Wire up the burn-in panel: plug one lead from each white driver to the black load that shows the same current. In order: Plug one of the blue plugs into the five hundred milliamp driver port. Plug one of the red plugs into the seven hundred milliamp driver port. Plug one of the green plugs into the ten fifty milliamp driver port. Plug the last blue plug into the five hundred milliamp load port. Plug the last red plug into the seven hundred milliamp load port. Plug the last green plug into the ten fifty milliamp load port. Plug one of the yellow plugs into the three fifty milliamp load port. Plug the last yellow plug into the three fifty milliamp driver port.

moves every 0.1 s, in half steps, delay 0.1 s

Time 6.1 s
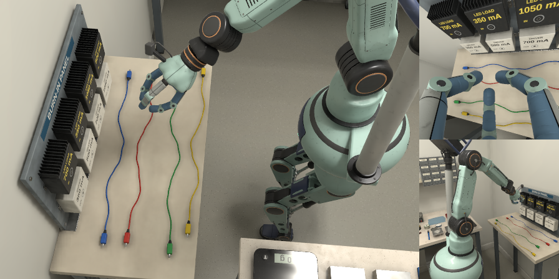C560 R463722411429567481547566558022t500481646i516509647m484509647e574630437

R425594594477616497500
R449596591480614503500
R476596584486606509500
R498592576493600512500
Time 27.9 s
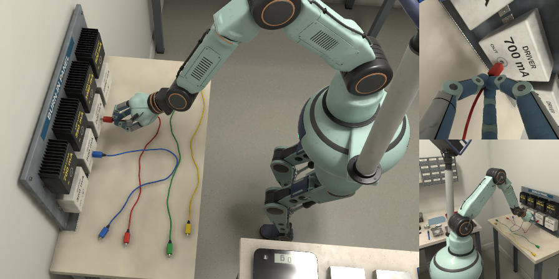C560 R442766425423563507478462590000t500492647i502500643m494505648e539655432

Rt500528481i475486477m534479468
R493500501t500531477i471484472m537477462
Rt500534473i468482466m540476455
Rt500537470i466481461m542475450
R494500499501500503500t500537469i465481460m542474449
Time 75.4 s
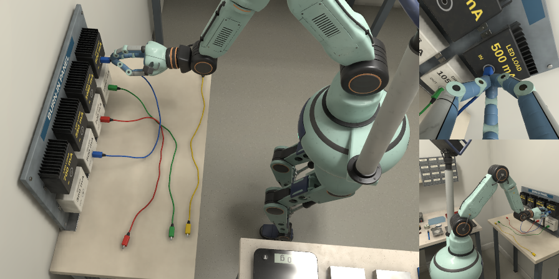C560 R443735455401514507499450587000t500496646i507504647m497506647e545649448

Rt500487500i507504499m490502499
Rt500485501i509506500m487504500
Rt500485502m486506502
Rt500492501m492503501
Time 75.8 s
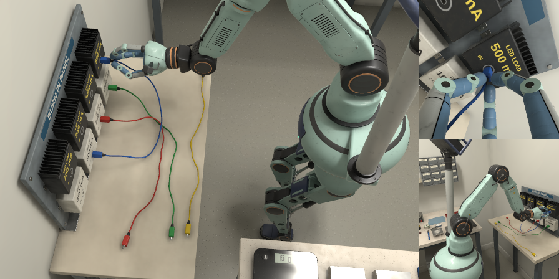C560 R442735455401514507499450587014t500484646i513507646m488507646e545649448

Rt500499500m497501501
hold
Rm501500500
R503500499
hold
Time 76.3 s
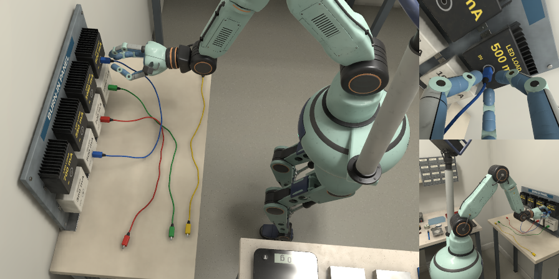C560 R443735455401514507499450587022t500480647i516509646m483510647e545649448

hold
hold
R515488492501496498500
R531478480500492496500
R537480452499484493500
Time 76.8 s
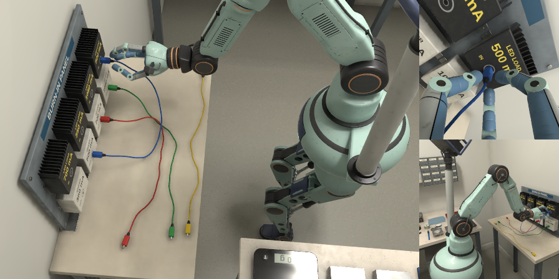C560 R445733454401515505497450587022t500481647i516509646m483510647e549646447

R534492423499474488500
R524506408501470485500
R516516406501470485500
R512520405501468485500
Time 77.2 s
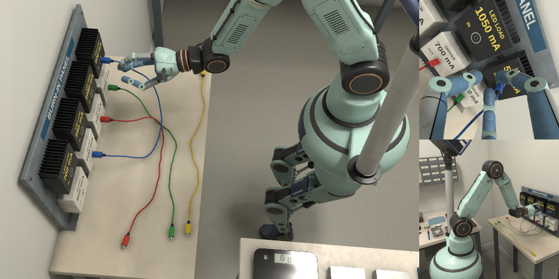C560 R452733437404523487477451584022t500481647i516509646m483510647e554641444

R509520405503468486500
R509522405505468487500
R509528405506468485500
R509532410506470485500
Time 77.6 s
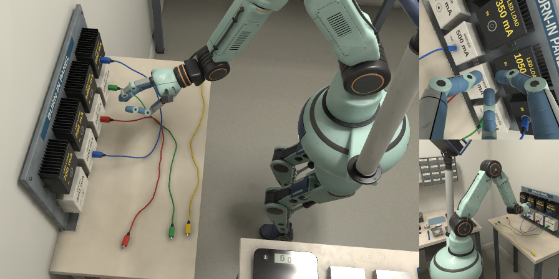C560 R454738415412534466453452574022t500481647i516509646m483510647e553642440

R509534410505470487500
R507538411507468488500
R507544411507468488500
R507546413508470489500
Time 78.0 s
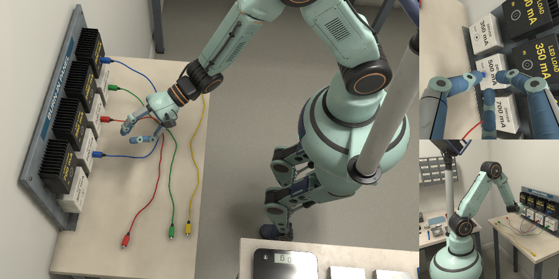C560 R456746395426544449433455559022t500481647i516509646m483510647e548646434

R508548416508470489500
R508548416510470490500
R507550415510470490500
R505552419510470490500
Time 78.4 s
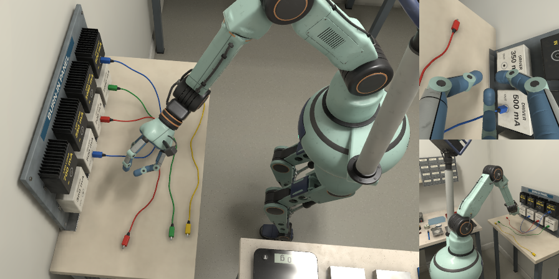C560 R459757375442554438418457539022t500481647i516509646m483510647e542653428

R504556420512470490500
R501562430511470492500
R497562442510474494500
R496554461506484497500
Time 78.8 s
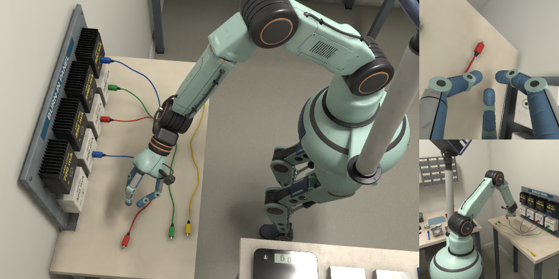C560 R460769360459562433410460519022t500481647i516509646m483510647e536661422

R497536480503494499500
R499516493
R500504500
hold
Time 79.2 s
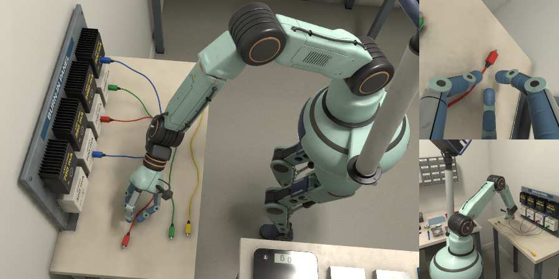C560 R460777355465564432408461511022t500481647i516509646m483510647e532668418

R500500500
R499500497
R495506484
R490512472
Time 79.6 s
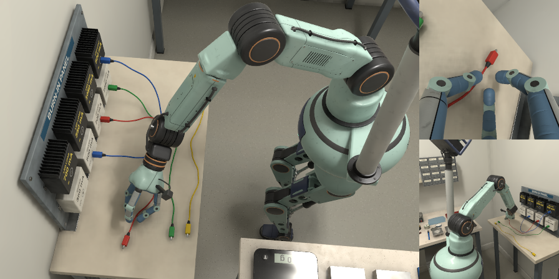C560 R459777354465564432408461511022t500481647i516509646m483510647e532668418

R488520467498500499500
R489520469
R492518480
R496514491t500505500i496498500m504498500
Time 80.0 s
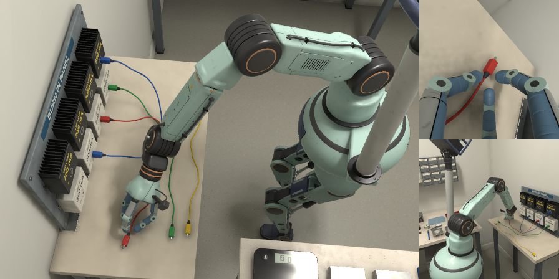C560 R457781347465564431408462511022t500481647i516509646m483510647e529675414

R499510497
R500508500t500505500i496498500m504498500
R502506501t500505500i496498500m504497500
R499506502t500504500i496498500m504497500
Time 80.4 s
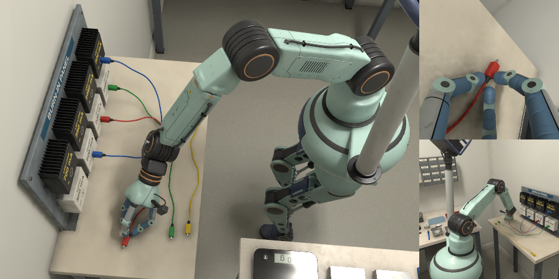C560 R457784347465564431408462511013t500486646i513507646m487508647e529676413

R499508502t500504500i496498500m504497500
R500508500t500504500i496497500m504497500
Rt500503501i496497500m504497500
Rt500504501i500499500m504497500
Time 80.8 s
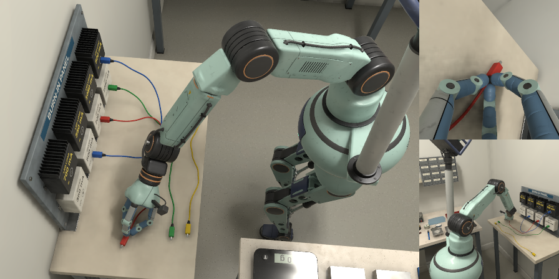C560 R457784347465564431408462511004t500491646i510506647m491506647e529676413

Rt500505500i500500499m505496499
Rt500501500m506495499
Rt500503498i495497498m505496497
R498502499t500507496i490494495m510492493
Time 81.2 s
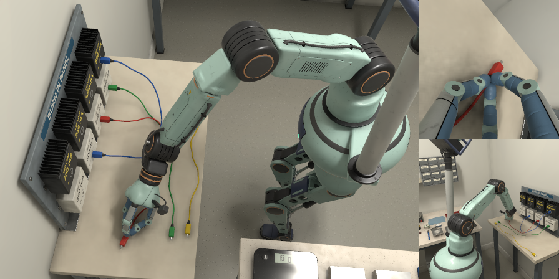C560 R457784347465564431408462511002t500493647i510506647m493506649e529676413

R500488500500506500500m509493494
R500470500500516500500m510493494
R500452504499526502500t500508496i492495496m511492493
R501444507496532503500t500509495i491494494m512492492
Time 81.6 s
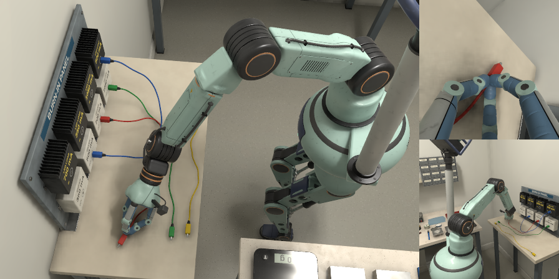C560 R457780347459563434410462519000t500494647i507504646m493506648e532670413

R501444512496534503500t500510495i490494494m513491492
R499444515496536503500t500511494i489493493m514491490
R498446517496536503500i488493493m515490490
R494446520498536504500t500512494i487492492m516489489
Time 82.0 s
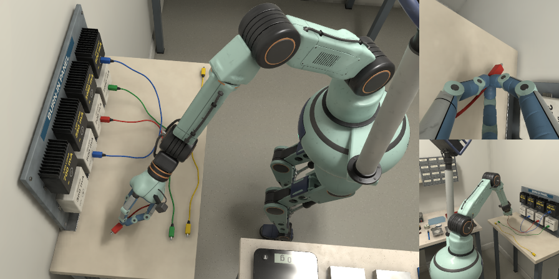C560 R456767350442561445418461543000t500494647i506504646m493505648e540660412

R494446520497538505500t500513493i486491491m517489488
R493446521497538505500i485491490m518488487
R493446521498538504500t500514492i484490489
R493448521498536504500t500515491i485490489m519487486
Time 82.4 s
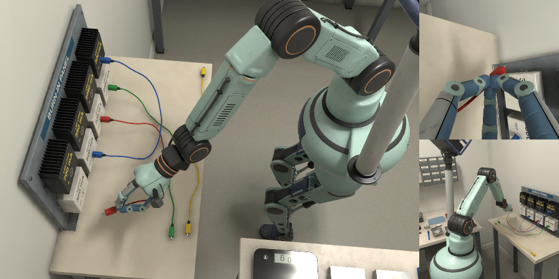C560 R454755355427557462435459564000t500494647i504504645m494505647e547652411

R491448522497536505500t500517490i484490488m521487485
R490448524499538506500t500518489i484490488m522487484
R485448524500538504500i483489488m523486483
R483452523500536504500t500519488i483489487m524486482
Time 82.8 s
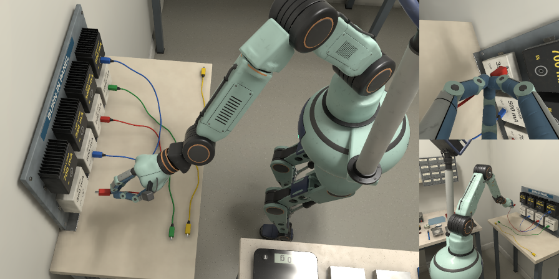C560 R452744361418554483456458580000t500493647i503503644m493504647e553648410

R477454522500536504500t500520487i482488486m525485481
R475466518500532504500t500521487i481488485m525485480
R473482513501522503500m526485479
R478496507502510501500
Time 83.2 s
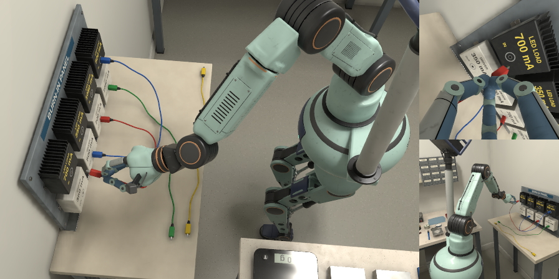C560 R447735366415552503477458588000t500493647i503503644m493504647e553648407

R487500502
hold
R500498500499500502500
hold
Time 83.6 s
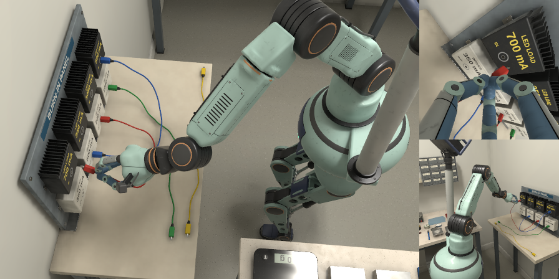C560 R445735367415552506480457588000t500493647i503503644m493504647e552649407

hold
hold
R497500501501496489500
R493500501501490480500
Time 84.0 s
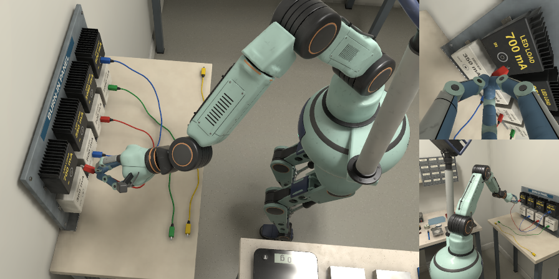C560 R445735367415553505479457588000t500493647i503503644m493504647e552649407

R490498502501488478500t500523485i478487482m528483477
R492498502500488479500t500521486i481488484m526485479
R494498499499490481500
R496498500500492487500i481488485
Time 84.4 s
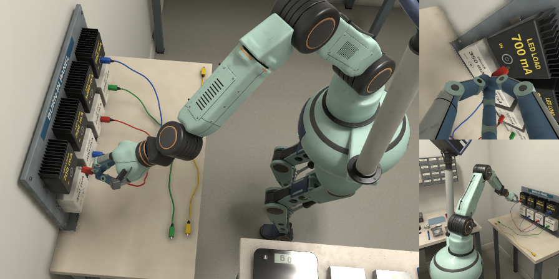C560 R443735367423564500467461586000t500494647i503503644m493504647e552648410

R496498500501494489500
R496498500499494488500
R495500502499494488500
R495500502501494489500
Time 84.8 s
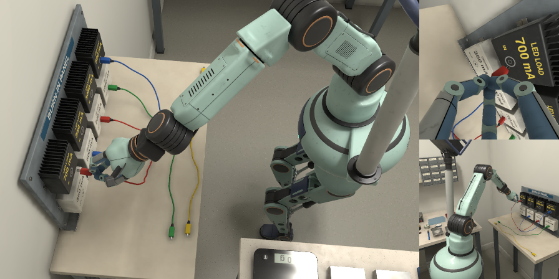C560 R442735367431572495458465584000t500494647i503503644m494504647e550649412

R496500500501494489500
R496500500499494488500
R493500501499496493500
R490500502
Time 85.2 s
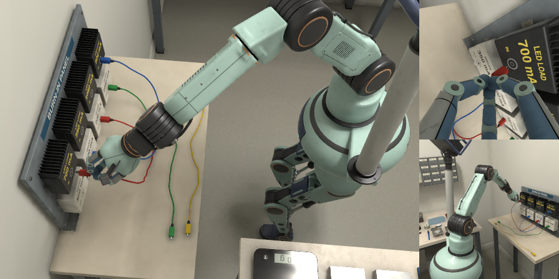C560 R441735367437577493452469582000t500494647i503503644m494504647e549650412

R488498501
R488500501
R488500501
R488500501
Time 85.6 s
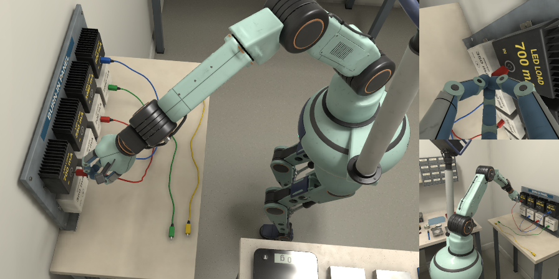C560 R439735367438578492451469582000t500494647i503503644m494504647e547651412

R488500501t500523485i479487483m528484477
R488500501t500527481i475484477m532481471
Rt500530478i471482472m536479465
Rt500533474i468480466m539478459
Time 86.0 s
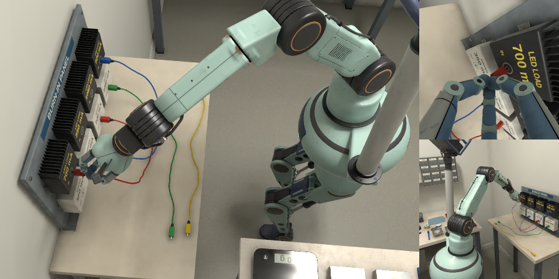C560 R438735367438578492451469582000t500494647i503503644m493504647e546653412

R493500501t500536470i465479460m541477452
Rt500539465i463478454m543476445
Rm543476446
R492502502502502505500t500538466
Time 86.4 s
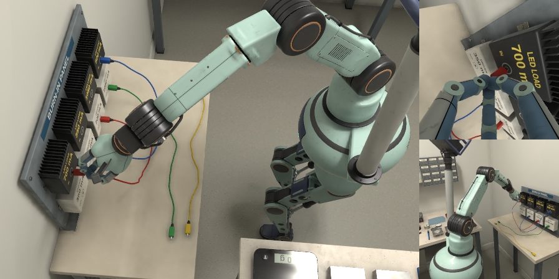C560 R438735367438578492451469582000t500494647i502502643m494503647e546653412

R495502502501502512500i464478455
R496500500499502515500
R496502500500504518500
R496504500500504518500
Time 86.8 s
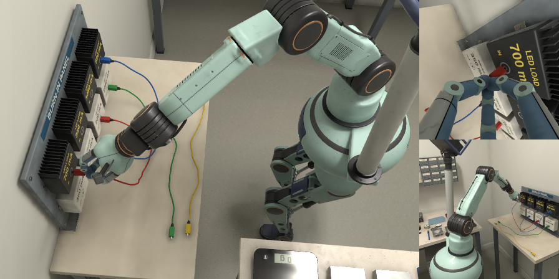C560 R437735367431572494456465582000t500494646i501503643m493501647e548651411

R494504499500504518500
R494502499500504518500
R496502500500504518500
R495504502500504521500i465477456
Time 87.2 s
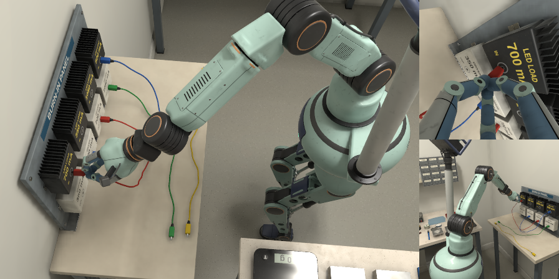C560 R437735367423563496463460584000t500494646i501503643m493501647e549651410

R493506501499506527500
R491504500498508533500
R489504499499508536500
R490504497499508536500
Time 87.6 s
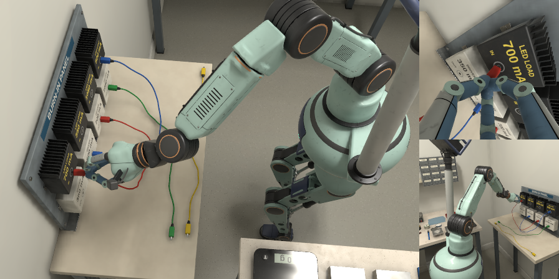C560 R437735367411546500476454585000t500494646i500503642m492501647e548653407

R489502499499508536500
R487502500499506536500
R485504499499506536500
R480502499498506529500
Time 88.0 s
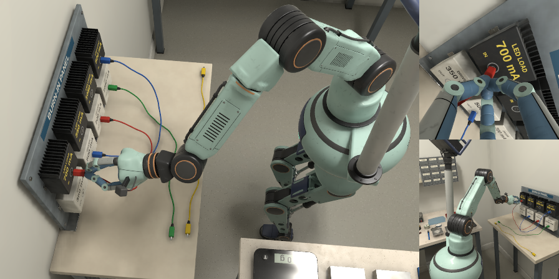C560 R437735367403523504492450586000t500494646i500503642m492500647e545660402

R475498500
R470498502
R471502503
R470504502
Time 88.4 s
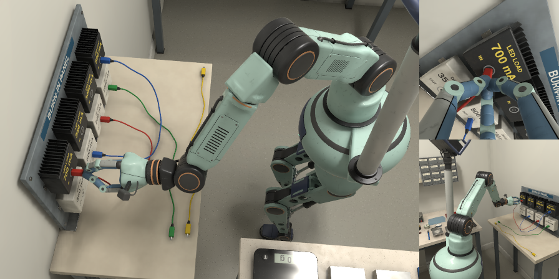C560 R436735367401515506498450587000t500495646i500503642m492500646e543662401

R470504502
hold
hold
R485504503t500536469i467478460m543479451
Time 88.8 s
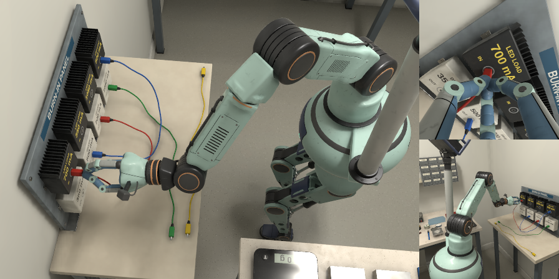C560 R436735367401515506498450587000t500495646i500503642m492500646e543662401

R496504503t500532475i471480468m540481460
R501506503t500527481i476483477m535484469
R499504502t500524484i479484481m532486474
R497502501t500516489i487489488m523490482
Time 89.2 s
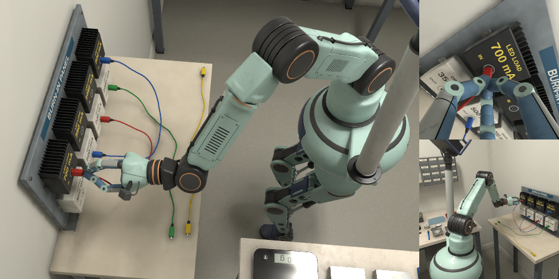C560 R437735367401514506498451587000t500494647i500503643m492500647e544661401

Rt500500496i503498499m506500494
Rt500489499i514505503m493508499
Rt500487500i515506504m491509500
Rt500487501m490511502
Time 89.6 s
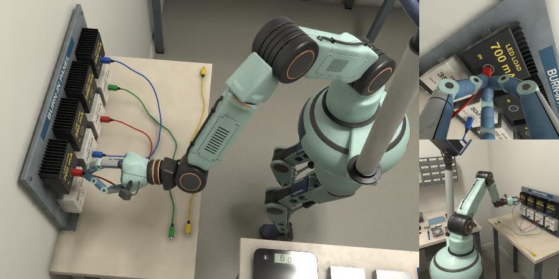C560 R437735367401514506498451587009t500487645i510506645m488505645e544661401

Rt500489502m494505502
Rt500498501m498502501
Rt500502500
R503500499m501499500
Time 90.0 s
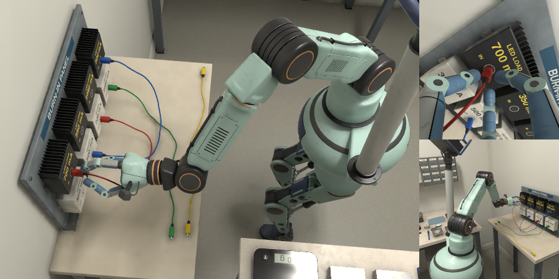C560 R437735367401514506498451587024t500478647i516509646m483510647e544662401

hold
Rt500501500
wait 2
R513490500499494497500
R530482500500488496500
